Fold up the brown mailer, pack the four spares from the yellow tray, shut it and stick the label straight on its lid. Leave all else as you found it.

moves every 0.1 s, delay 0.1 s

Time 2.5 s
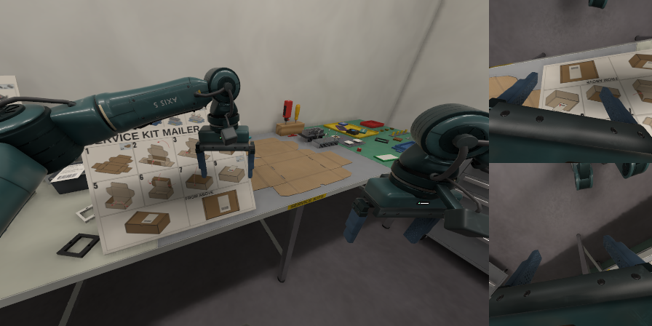C531 R563572302500600500400500501110e625529262 L487563341500600500400500501110e421522307

hold
R500498500 L500498500
R500493500e500493500 L500493500e500493500
R500486500e500485500 L500486500e500485500
R500479500e500479500 L500479500e500479500
R500474500e500477500 L500474500e501477500
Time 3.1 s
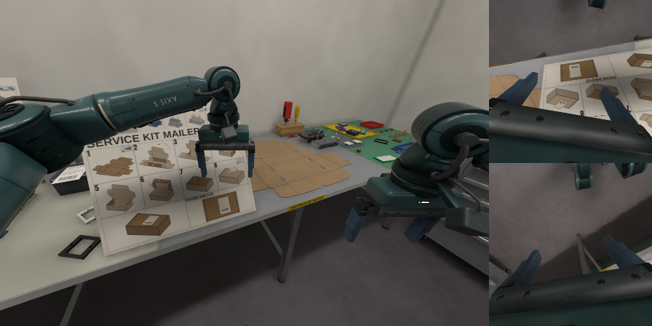C531 R563571303500600500400500501110e625528262 L487562342500600500400500501110e421521307

R500472500e499476500 L500472500e501475500
R500475500e500477500 L500475499e500476500
R500479500e500478500 L500479500e500478500
R500480500e500479500 L500480500e500479500
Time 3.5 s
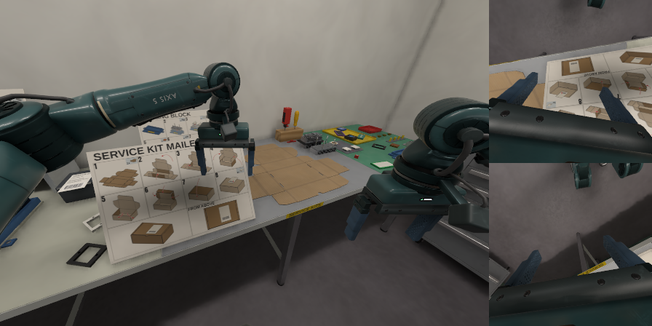C531 R563570302500600500400500501110e625529262 L486561341500600500400500501110e421521307

R500479500e500479500 L500479500e500479500
R500478500e500479500 L500478500e500479500
R500479500e500479500 L500479500e500479500
R500479500e500479500 L500480500e500479500
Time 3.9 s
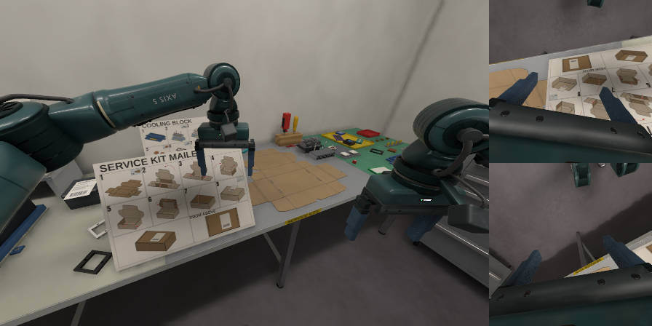C531 R563570302500600500400500501110e625529262 L486561341500600500400500501110e421521307

R500480500e500479500 L500480500e500479500
R500481500e500480500 L500480500e500480500
R500484500e500481500 L500484500e500482501
R500490500e501486500 L500490500e499487501
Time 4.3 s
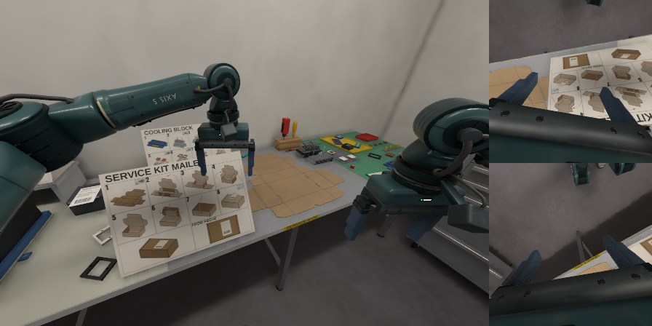C531 R563570302500600500400500501110e625529262 L486561341500600500400500501110e421521307

hold
hold
hold
hold
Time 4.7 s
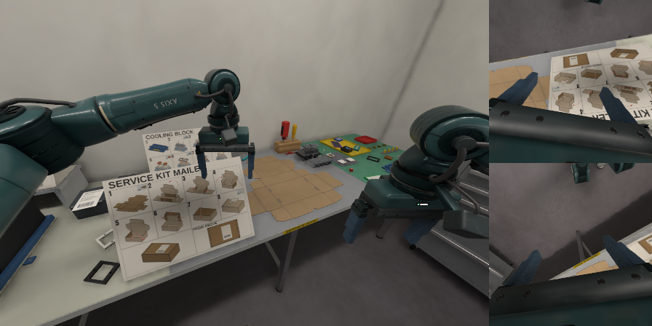C531 R563572302500600500400500501110e625530262 L487563341500600500400500501110e421523307

hold
hold
B501498501
B502496502
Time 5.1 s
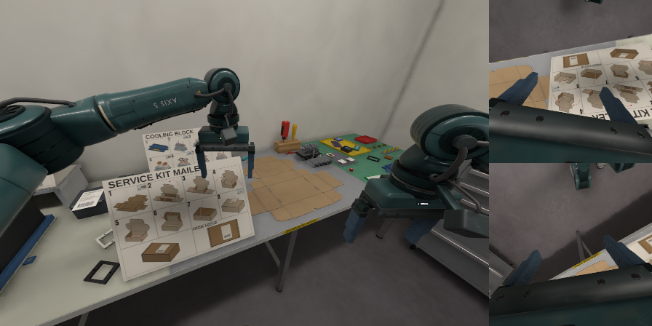C531 R563572302500600500400500501110e625530262 L486563341500600500400500501110e421522307

B503493502
B504491503
B505489504
B506487505
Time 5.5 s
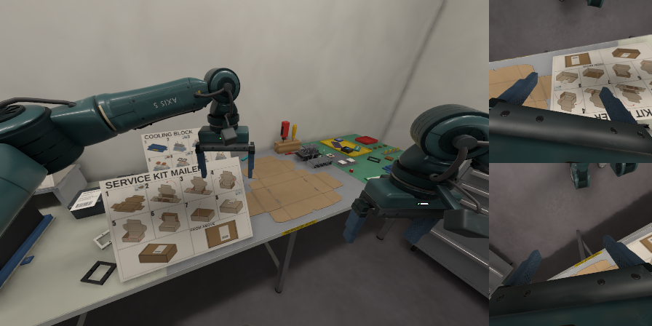C531 R563572302500600500400500501110e625530261 L486563341500600500400500501110e420522307

B507484506
B508482507
B509480508
B511478508
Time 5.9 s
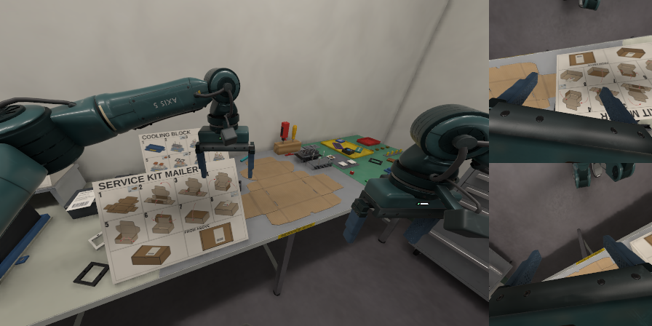C531 R563572302500600500400500501110e624530261 L486563341500600500400500501110e420522307

B511476509
B512474509
B513472510
B514471511
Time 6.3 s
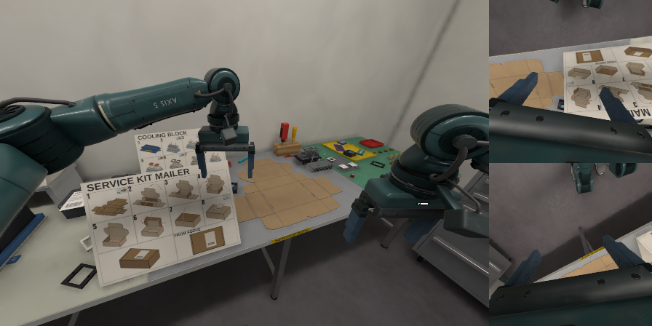C531 R563572302500600500400500501110e624530261 L486563341500600500400500501110e420522307

B514469512
B515468512
B516466513
B517465513
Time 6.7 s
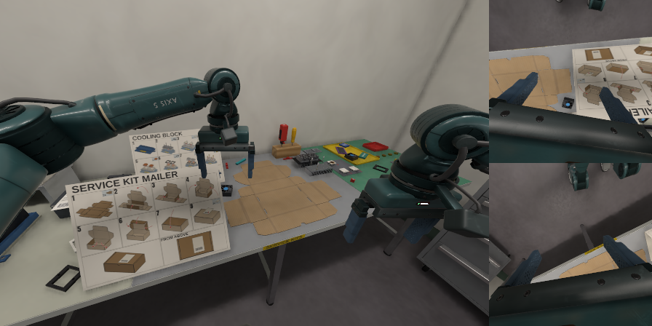C531 R563572302500600500400500501110e624530261 L486563341500600500400500501110e419522307

B517463514
B518462514
B518461515
B518461515
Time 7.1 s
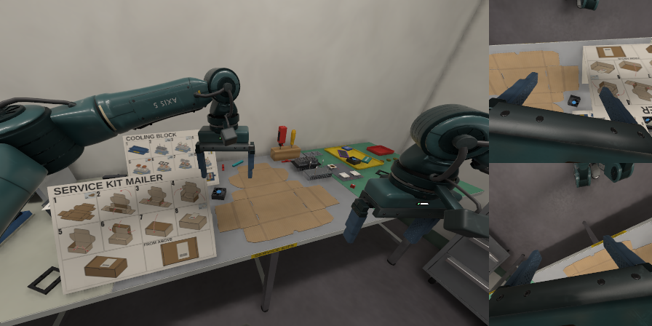C531 R563572302500600500400500501110e625530262 L486563341500600500400500501110e421522307

B519459515
B519459515
B520459516
B520458516
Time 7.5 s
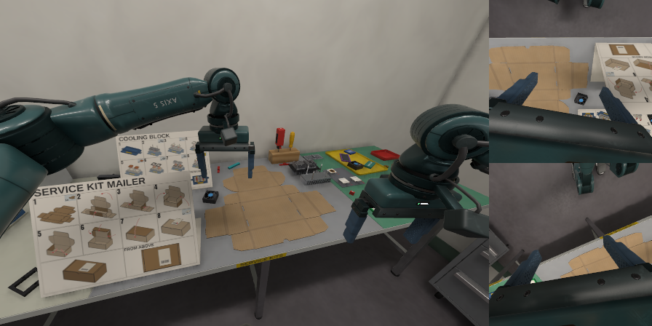C531 R563572302500600500400500501110e623530260 L486563341500600500400500501110e419522307

B520457516
B519458516
B520458516
B520458516
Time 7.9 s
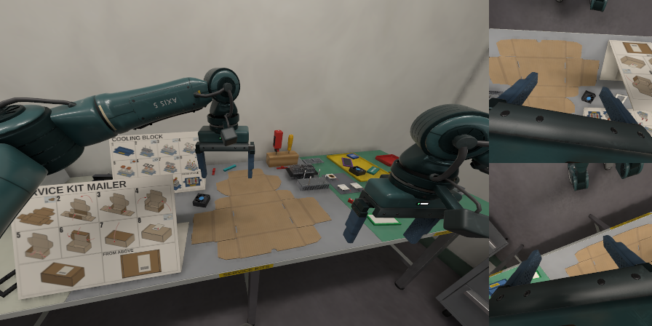C531 R563572302500600500400500501110e625530262 L486563341500600500400500501110e421522307

B520459515
B519458516
B519459515
L500500500 B519460515
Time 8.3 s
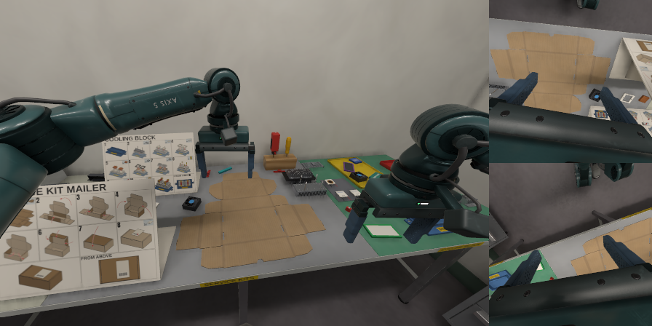C531 R563572302500600500400500501110e623530260 L486563341500600500400500501110e419522307

B519461515
B518462514
B517463514
B516464513
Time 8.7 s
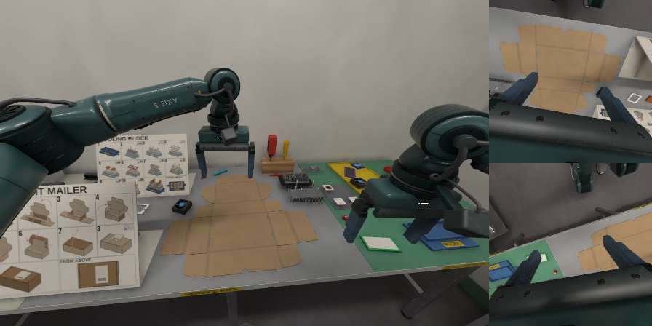C531 R563572302500600500400500501110e625530262 L487563341500600500400500501110e421522307

B516465513
B516467513
B515468512
B514470511
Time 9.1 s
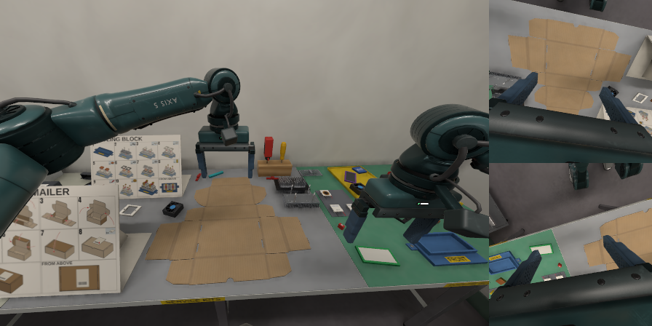C531 R563572302500600500400500501110e625530262 L487563341500600500400500501110e421522307

B513471511
B512474510
B511476509
B511477508
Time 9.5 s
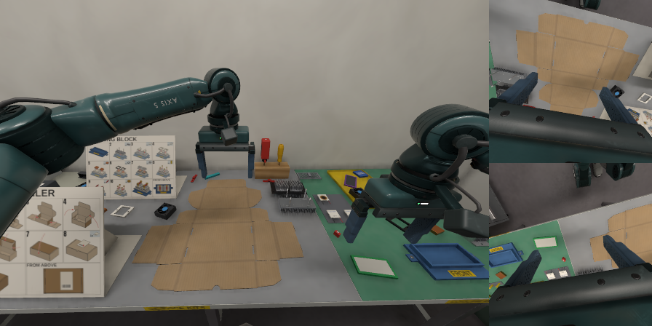C531 R563572302500600500400500501110e625530262 L487563341500600500400500501110e421522307

B510479508
B509481507
B507484506
B506485506
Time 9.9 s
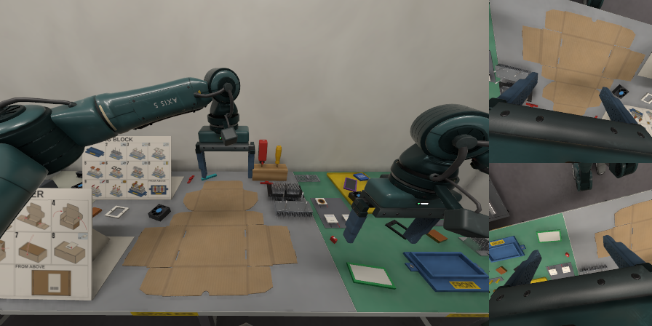C531 R563572302500600500400500501110e625530261 L487563341500600500400500501110e420522307

B506488505
B505490504
B504493503
B502495502
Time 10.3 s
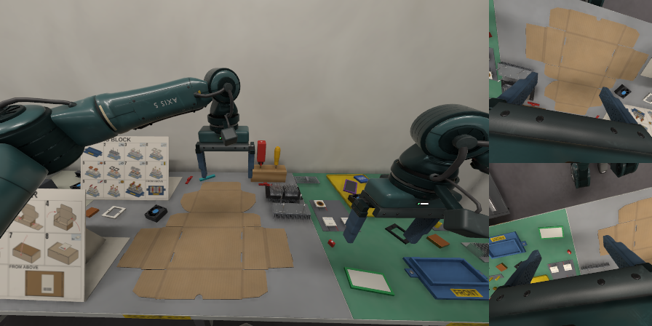C531 R563572302500600500400500501110e625530261 L487563341500600500400500501110e421522307

B501497501
hold
hold
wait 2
L503500499499499498500
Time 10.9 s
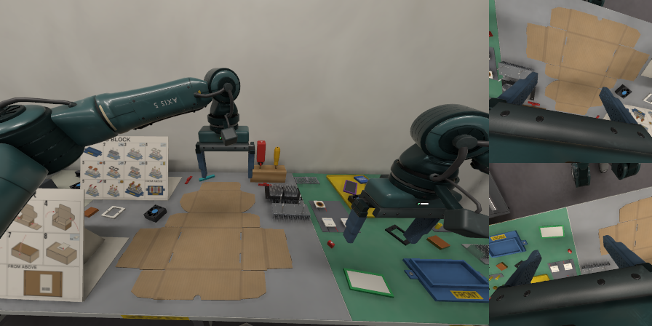C531 R563572302500600500400500501110e625530262 L487563341500600500400500501110e421522307

L507501497498497496500
L511502495497495493500
L516502493496493490500e496504500
L521501491494490487500e495502499
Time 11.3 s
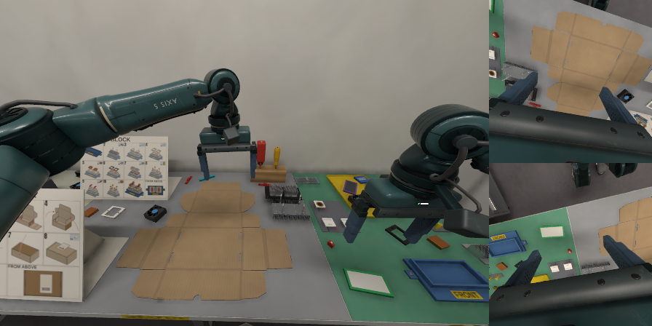C531 R563572302500600500400500501110e625530262 L489563340505600497400505497110e421524308

L526499489492488484500e495505500
L530496487489485482500e494508500
L533492485486483479500e492510500
L535487484482480478500e492511500
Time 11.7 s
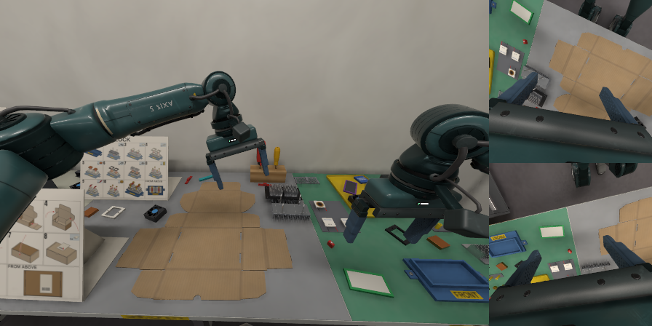C531 R563572302500600500400500501110e625530262 L501562335531594487407528475110e418526308

L536481485478478477500e492511500
L537474486473476476500e492513500
L535466489468474475500e488514498
L531458493463472474500e488514498
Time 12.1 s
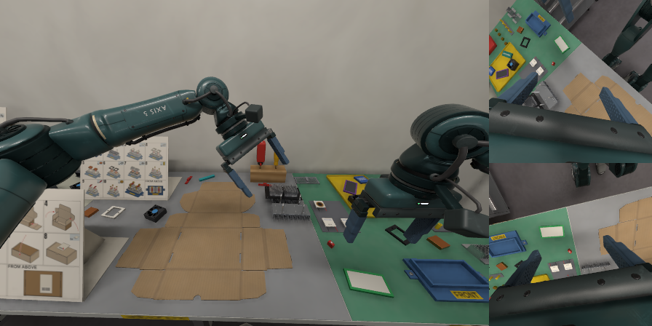C531 R563572302500600500400500501110e625530262 L514555329561576476429539441110e416530308

L526452499458472474500e488516498
L520448507453473475500e489518498
L511446517447474475500e488519497
L502446526443475475500e486518495
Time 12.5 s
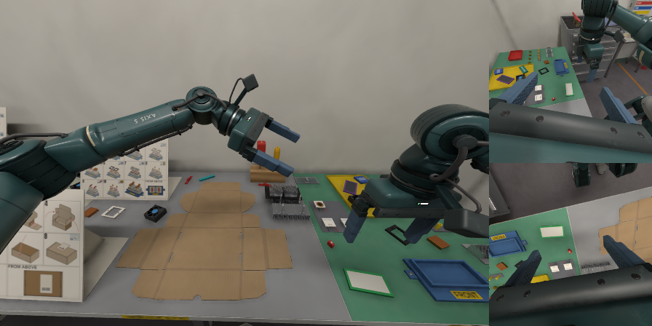C531 R563572302500600500400500501110e625530262 L526534330594527477476501403110e410538307

L492451536439477475500e487518495
L483457545435479473500e486518495
L474468551433481472500e487517494
L467477552433484472500e485515492
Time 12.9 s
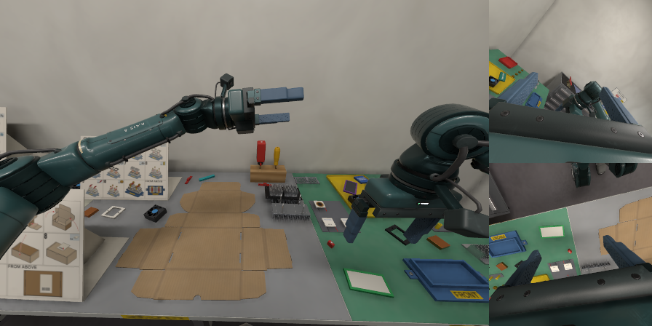C531 R563572302500600500400500501110e625530262 L523516343599486501492435424110e406543305

L461483546435486472500
L458490538438488472500
L457502530440488473500
L457515525442488475500
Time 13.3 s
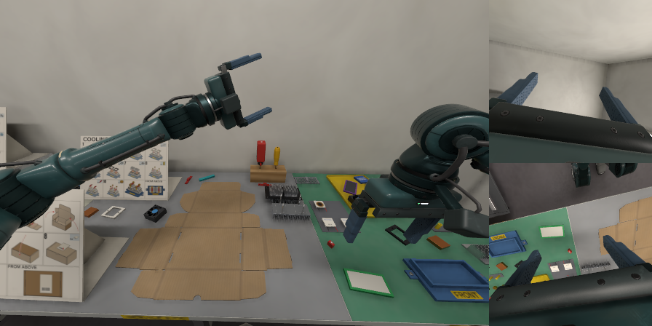C531 R563572302500600500400500501110e625530262 L506509363583472549462408511110e397547300

L459529520445487478500e480497486
L461541513447485481500e481496486
L463549504450484484500e484495487
L465556497452484487500
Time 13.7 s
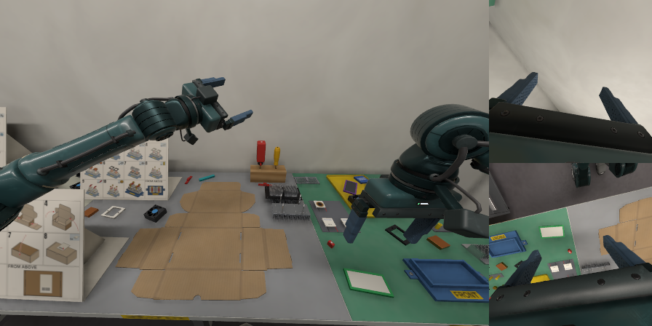C531 R563572302500600500400500501110e625530262 L489522370565501576432454558110e390546294

L464567494453482491500
L463580492454480497500
L463589489456480503500
L462589484459481506500
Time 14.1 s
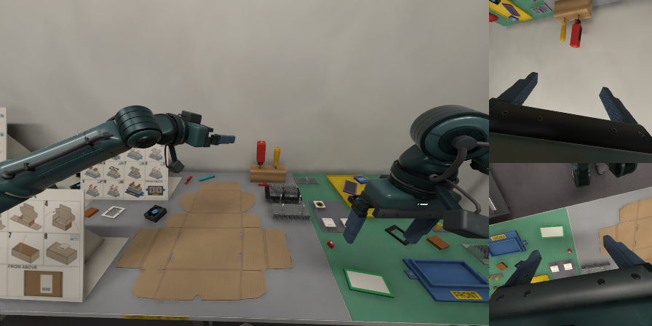C531 R563572302500600500400500501110e626530262 L476547368548541577416497554110e386547291

L462582476461483507500
L464573468464484508500
L468560465467486509500
L471550464470488509500
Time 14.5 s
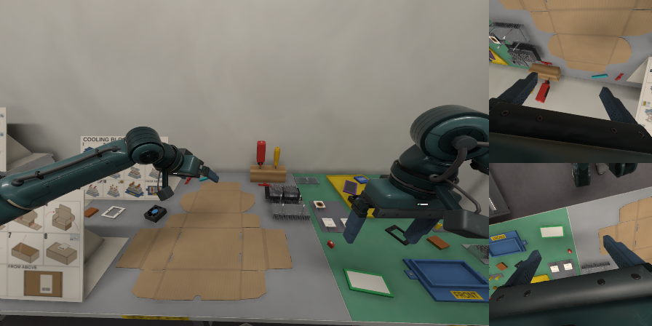C531 R563572302500600500400500501110e626530262 L459584356523585547404512525110e385552289

L474539465474490509500
L477532467478491508500
L481524470481493507500
L485518474484494506500
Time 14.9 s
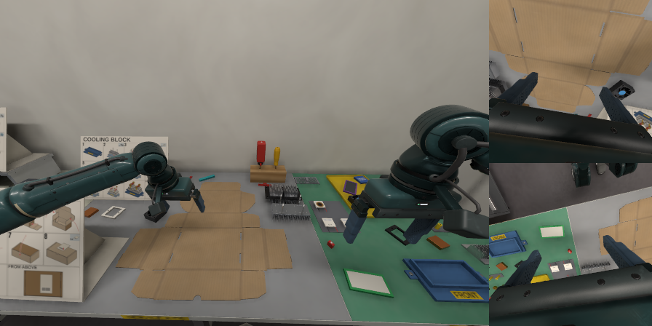C531 R563572302500600500400500501110e626530262 L450599343509598520401507509110e384553288

L489512480488496505500
L492508486492497503500
L495505492495499502500
hold
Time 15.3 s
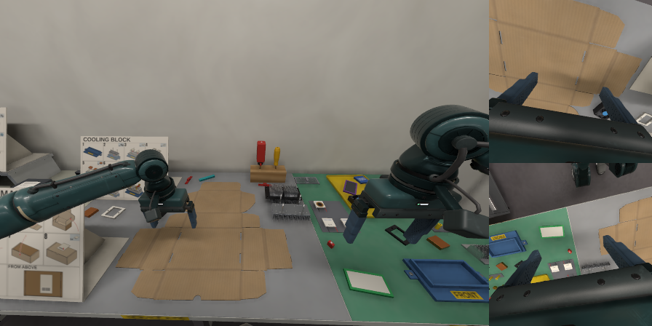C531 R563572302500600500400500501110e625530262 L444605334501600501400501501110e384555288

hold
hold
L500499500
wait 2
L500499500
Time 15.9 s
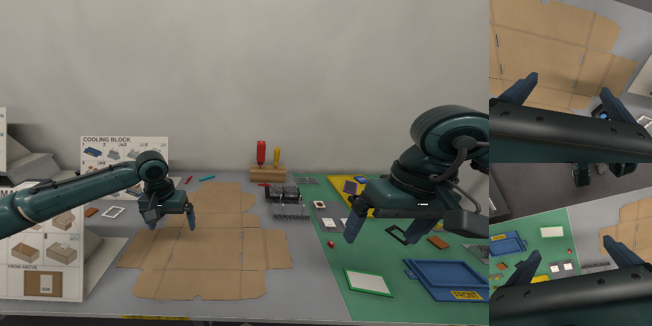C531 R563572302500600500400500501110e625530262 L444605334500600500400500502110e384555288

hold
hold
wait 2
R497500500500501501500
R493501500499502503500
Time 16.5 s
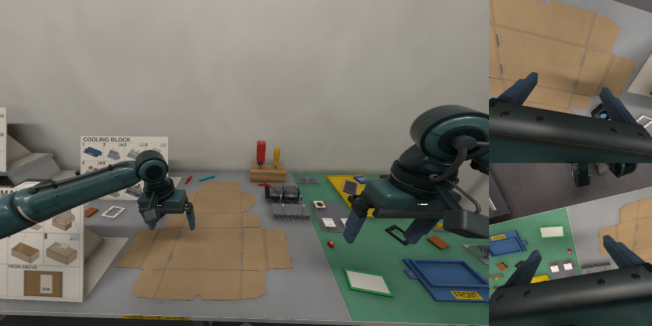C531 R563572302500600500400500501110e625530262 L444605334500600500400500502110e384555288

R487502499498503506500
R482502499497504508500
R476502499496506511500
R470501498495508513500
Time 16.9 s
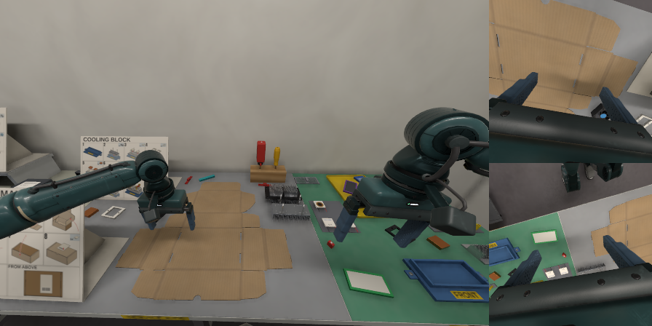C531 R557573302491600497401491506110e625530263 L444605334500600500400500502110e384555288

R465500497493511515500e496500508
R461498497491513517500e497499507
R457495498489515519500e496498508
R452491498487517521500e495500510
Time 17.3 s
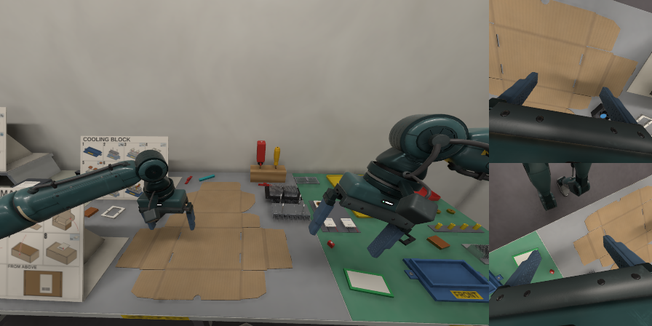C531 R542572301468594490408471525110e623530266 L444604334500600500400500502110e384555288

R450487499484519522500e493500512
R448483501480522523500
R448479505477525523500
R449475510474527523500e492504514
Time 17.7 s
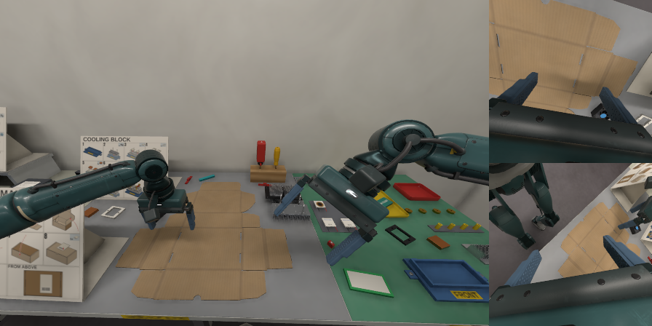C531 R518565302433572483436456563110e620530273 L444604334500600500400500502110e384554288

R451471516470528524500e490502515
R455470523466530524500
R460471530463531523500
R465473538460532522500
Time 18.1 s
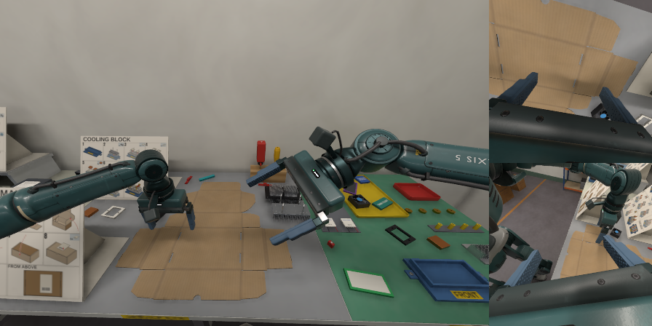C531 R500553310408539490481481596110e616532280 L444604334500600500400500502110e384554288

R471478546457533522500
R478486552455534521500
R487495557455534520500
R494505561454535520500
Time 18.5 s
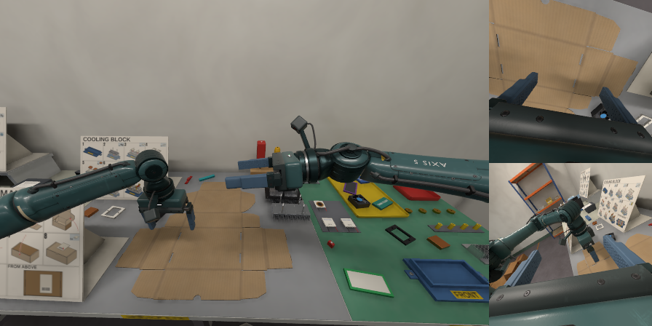C531 R490547328402515515520535591110e612535285 L444604334500600500400500502110e384554288

R501516562455536519500
R507525559456536517500e486514515
R512529553460536515500e484514515
R514531545463534512500e484515514
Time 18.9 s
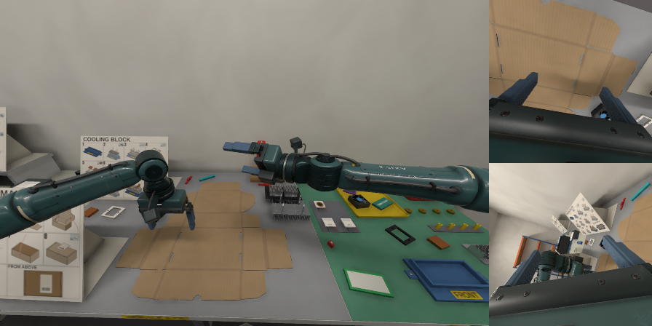C531 R491554352417513554536586535110e606539291 L444605334500600500400500502110e384555288

R515533535466533509500e483513514
R515539524466531506500e482511514
R515544512466529504500e481511513
R514548500466526501500e483514511
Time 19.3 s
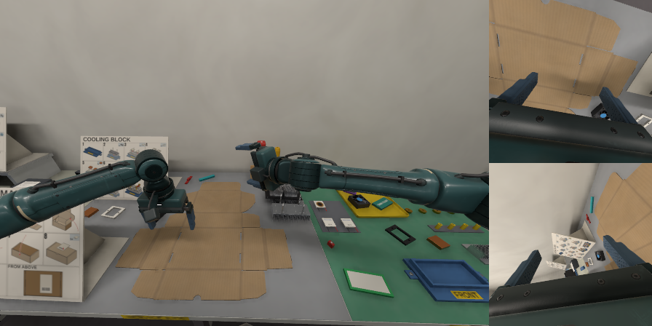C531 R497568365444537574527593474110e599544297 L444604334500600500400500502110e384554288

R513547489467523499500e483511510
R512544479468520497500e483511509
R511540472469518495500e484511508
R509536467470515493500e485511507
